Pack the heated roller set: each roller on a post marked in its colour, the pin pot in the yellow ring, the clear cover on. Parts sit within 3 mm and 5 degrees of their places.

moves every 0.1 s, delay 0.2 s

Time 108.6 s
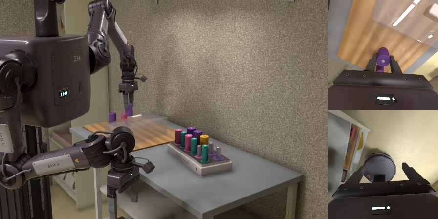C514 R469643506500600500458500409110e386616520 L454616729499600500454500411037e431495669

L530489458
L532496456
L532499455
L531500455
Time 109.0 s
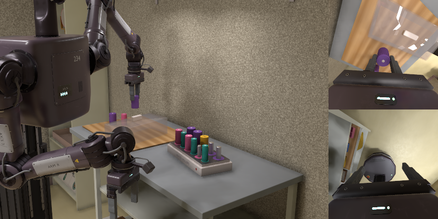C514 R469643506500600500458500409110e386616520 L466608713499600500454500411037e431487662

L532500455
L532499455
L532500455e504506507
L532500455e500516517
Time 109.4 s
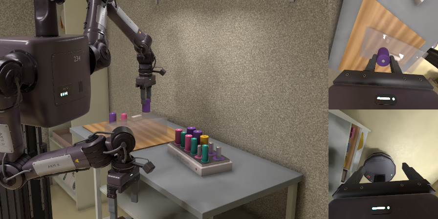C514 R469643506500600500458500409110e386616520 L481608693499600500454500411037e433486660

L532500455e501526525
L532500456e510526523
L532499456e522520516
L532499455
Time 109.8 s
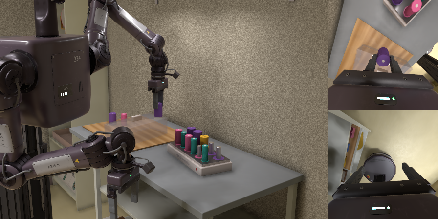C514 R469643506500600500458500409110e386616520 L495608674500600500454500411037e435495669

L532500454
L532500454500500499500
L532499455e540520501
L531499456e543518495
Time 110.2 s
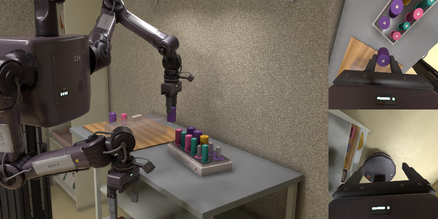C514 R469643506500600500458500409110e386616520 L510608654499600500454500411037e449503673

L530500457e543518491
L529499459e541514486
L529498461e539504478
L529498459e538496470
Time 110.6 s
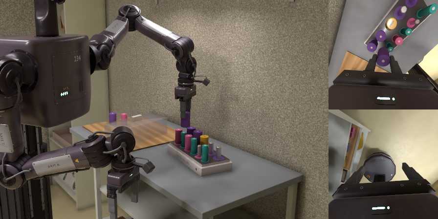C514 R469643506500600500458500409110e385616520 L524609635499600500454500411037e467510669

L530499456e537494464
L531500455
L531501455
L529503457
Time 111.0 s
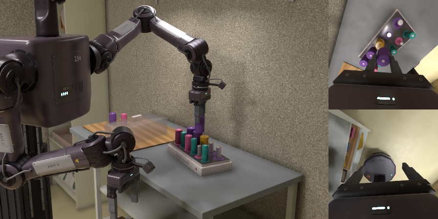C514 R469643506500600500458500409110e385616520 L538608618500600500454500411037e483507654

L523506465
L514508477
L506506489
hold
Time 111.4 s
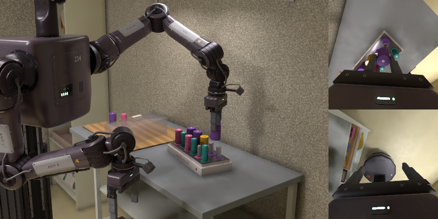C514 R469643506500600500458500409110e385616520 L550611601500600500454500411037e494508638

L499499500
hold
hold
L499503500
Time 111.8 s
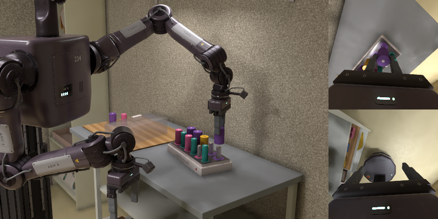C514 R469643507500600500458500409110e385616520 L551612599500600500454500411037e494508637

L499508501
L499511501
L499512500
L498516500
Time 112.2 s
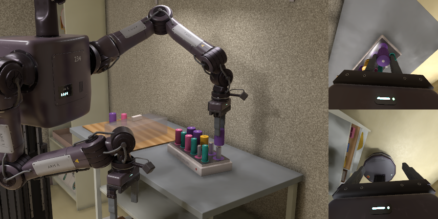C514 R469643506500600500458500409110e385616520 L551615600500600500454500411037e495510637

L498519500
L499519499
L499517499
L498512500
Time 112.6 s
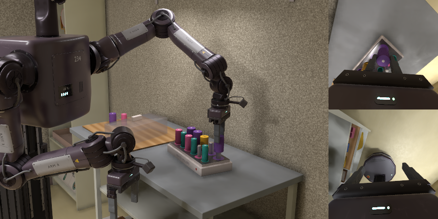C514 R469643506500600500458500409110e385616520 L551623600500600500454500411037e498514636

L498507500
L499503499
hold
hold
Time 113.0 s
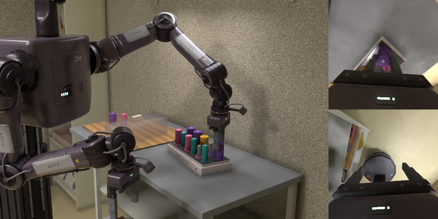C514 R469643506500600500458500409110e385616520 L551628600500600500454500411037e499516635

hold
L499499500
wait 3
L499499499500500500510
L499499499500500500509
hold
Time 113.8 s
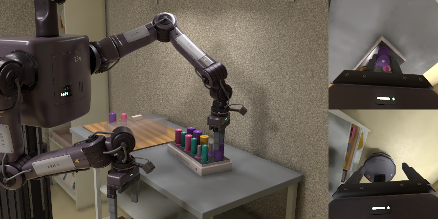C514 R469643506500600500458500409110e385616520 L551628600500600500454500411037e499516635

hold
hold
hold
L498496500
L498490501
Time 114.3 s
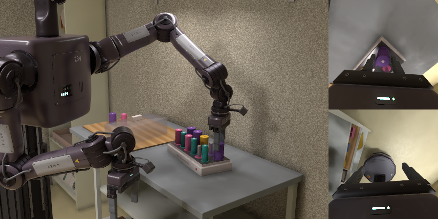C514 R469643506500600500458500409110e385616520 L551628599500600500454500411046e499516635

L497482503
L493473509
L487473520500500500497
L480483534
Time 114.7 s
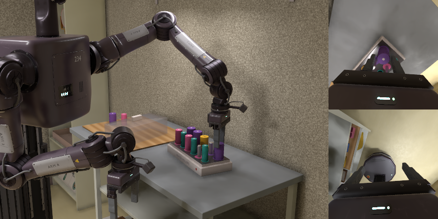C514 R469643506500600500458500409110e385616520 L551623601500600500454500411046e496512638

L474494545
L472499548
L471501547
L472502544
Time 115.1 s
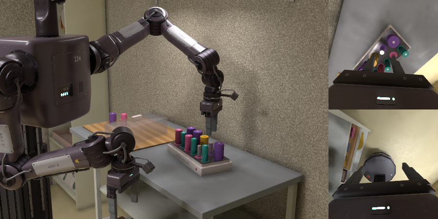C514 R469643507500600500458500409110e385616520 L542617617500600499454499411043e484512656

L473502541e470511530
L473501539e471497519
L473501539e472486511
L472500542e471483508
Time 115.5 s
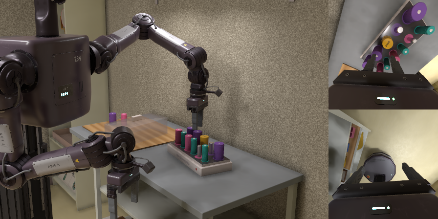C514 R469643507500600500458500409110e385616520 L530618635500600499454499411043e470515670

L469502545e469482506
L466502546
L466502547
L466502546
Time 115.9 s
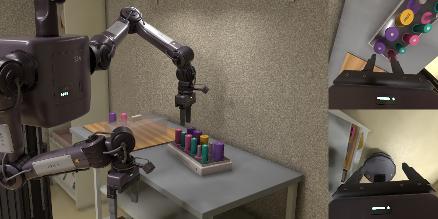C514 R469643506500600500458500409110e386616520 L518619654500600499453499411043e456506672

L466502544
L465502544
L465502544
L465502544
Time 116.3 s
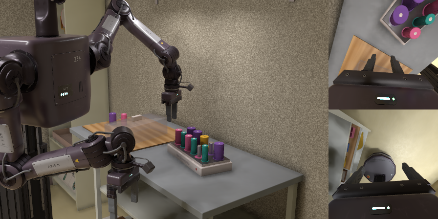C514 R469643506500600500458500409110e386616520 L503620674500600499454499411043e445499671

L465502543
L464502543
L464502543
L463502542
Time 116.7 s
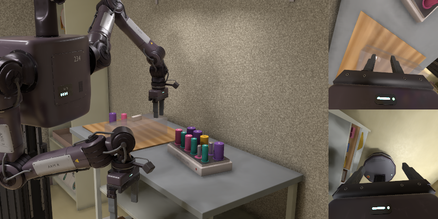C514 R469643506500600500458500409110e386616520 L488622693500600499454499411043e439497670

L463502541
L463501541
L462502541
L462502541
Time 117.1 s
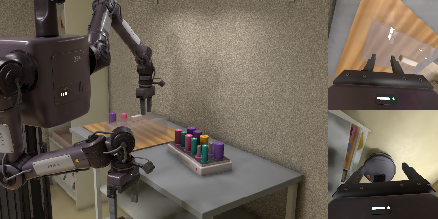C514 R469643506500600500458500409110e386616520 L472623712500600499453499411043e435498671

L462502540
L462503539
L463505536
L471507528
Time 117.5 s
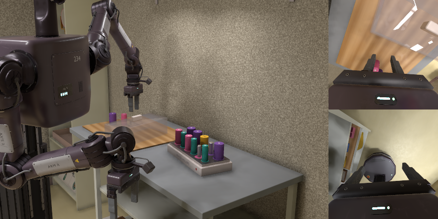C514 R469643506500600500458500409110e386616520 L456624730500600499454499411043e433503675

L483510516
L492508507
hold
hold
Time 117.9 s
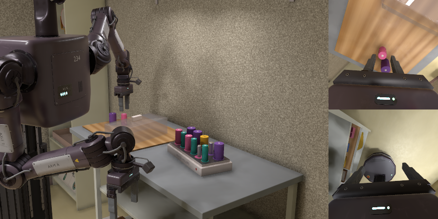C514 R469643507500600500458500409110e386616520 L445628741500600499453499412043e432510678

L499499499
hold
L499505499
L499514499500500500489
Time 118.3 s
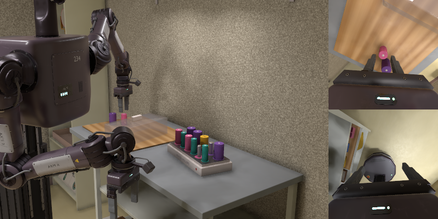C514 R469643506500600500458500409110e386616520 L445629741500600500453500411043e432510678

L499519499
L499518499
L499512500
hold
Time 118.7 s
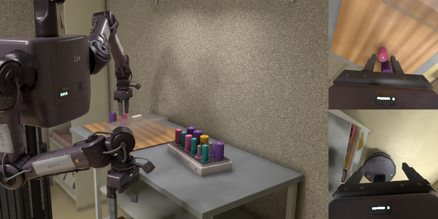C514 R469643507500600500458500409110e386616520 L445635741500600499453499411043e433515680

L499500499
L499499499501500500488
hold
hold
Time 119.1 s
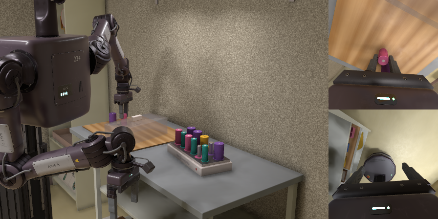C514 R469643506500600500458500409110e386616520 L445637741500600500453500411030e433516681

hold
Le491505502
Le483508503
Le481510503
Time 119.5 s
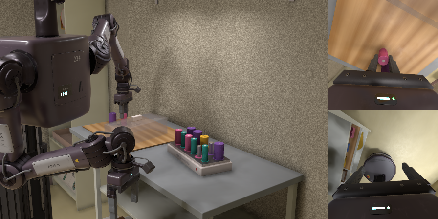C514 R469643506500600500458500409110e386616520 L445637741500600500453500412029e431516681

Le483512503
Le484513502
L499498499e487512502
L499491499e491504500
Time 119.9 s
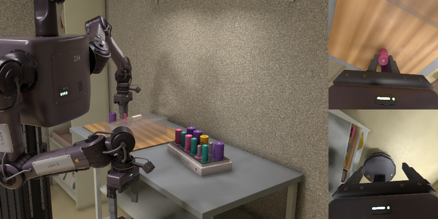C514 R469643506500600500458500409110e386616520 L445637741500600500453500412029e423520682

L499480499
L499465499
L500454498
L502450494
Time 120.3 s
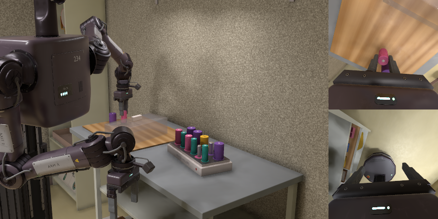C514 R469643507500600500458500409110e386616520 L445629741500600500453500411029e419517680

L507454486
L516466473
L523479462
L527490455
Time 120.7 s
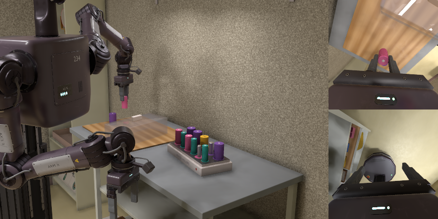C514 R469643506500600500458500409110e386616520 L449610735500600501454501411029e416504673

L529496453
L529499453e491502499
L528500452e487514505
L528500453e493515507
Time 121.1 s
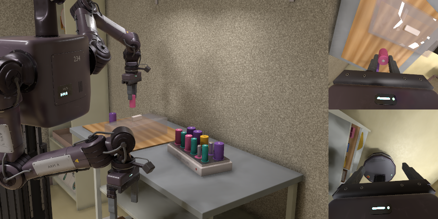C514 R469643506500600500458500409110e386616520 L462608714500600501453500411029e412501670

L528500453
L528500452
L529500452
L529500453
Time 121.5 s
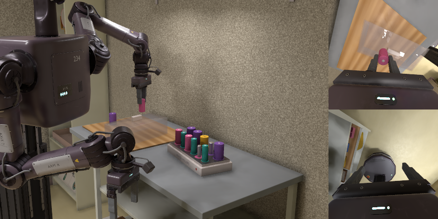C514 R469643506500600500458500409110e386616520 L475608694500600501454500411029e411505672

L528500453
L528500453
L528500453
L528500453
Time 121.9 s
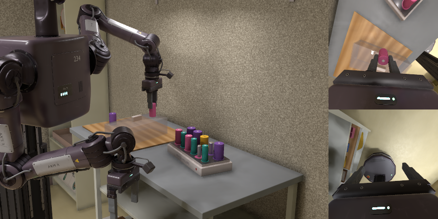C514 R469643506500600500458500409110e386616520 L488608673500600501454500411029e420508676

L528500452
L529499453e545509503
L529499453e548502497
L528500453e550503493
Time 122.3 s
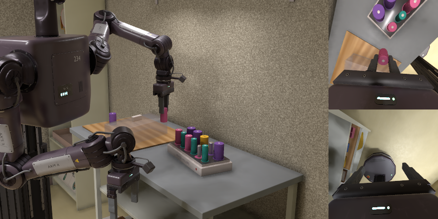C514 R469643506500600500458500409110e386616520 L502608652500600501453500411029e438513680

L527500455e548508491
L521499464e538512493
L515499473e529519496
L513498477e525523497
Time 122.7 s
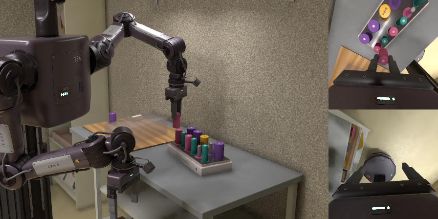C514 R469643506500600500458500409110e386616520 L513609634499600501454500411029e458516677

L512499478e524519495
L512499479e523502489
L513499478e521482482
L513499476e520472476
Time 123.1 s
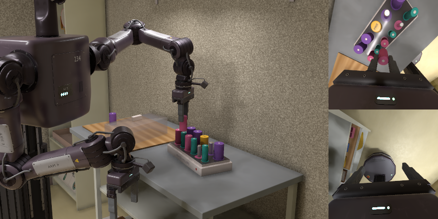C514 R469643507500600500458500409110e385616520 L519609625499600500454500411029e468522674

L513499475e521476474
L516500471e524479470
L521503464
L519507467
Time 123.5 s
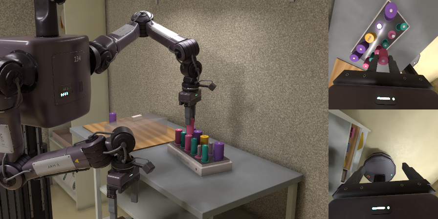C514 R469643506500600500458500409110e385616520 L526609613500600501454500411029e478511662

L512509477
L504507489
hold
hold
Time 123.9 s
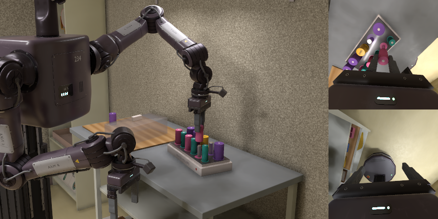C514 R470643506500600500458500409110e385616520 L533613603499600501454500411029e487508651

hold
hold
L499503500
L499508500
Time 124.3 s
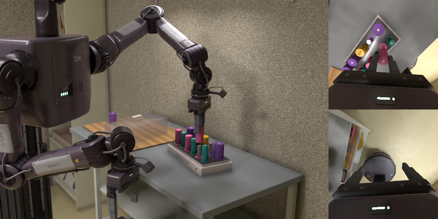C514 R469643506500600500458500409110e385616520 L533613603500600500454500411029e486509651

L499511500
L499513500
L499516500
L498519500
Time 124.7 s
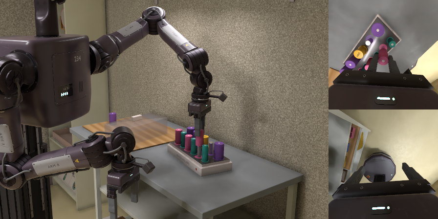C514 R469643506500600500458500409110e385616520 L533617603500600500454500411029e488510650

L499519500
L499517500
L498512499
L498508500
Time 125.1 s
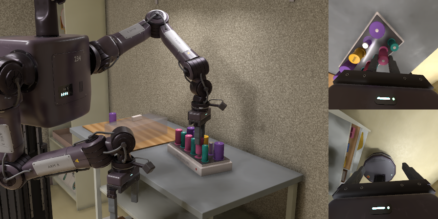C514 R469643506500600500458500409110e385616520 L533626603500600500454500411029e491514649

L499503499
hold
hold
L499500500500500500510
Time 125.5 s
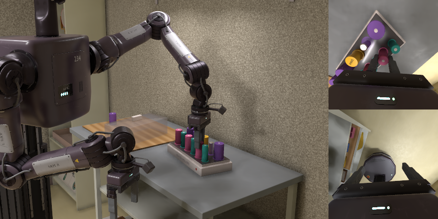C514 R469643506500600500458500409110e385616520 L533628603500600500454500411029e492514648

L499500500500500500509
hold
hold
L498498500
L498491500
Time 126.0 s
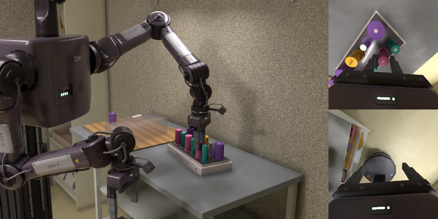C514 R469643506500600500458500409110e385616520 L533629603500600500454500411038e492515648

L498482501
L495471506
L490465516500500500513
L483471531
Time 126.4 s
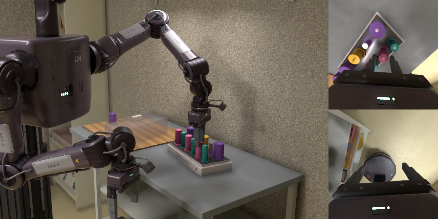C514 R469643506500600500458500409110e385616520 L532621604500600500454500411038e488512651

L477482542
L477493540
L479499533e473518528
L481501530e475504518
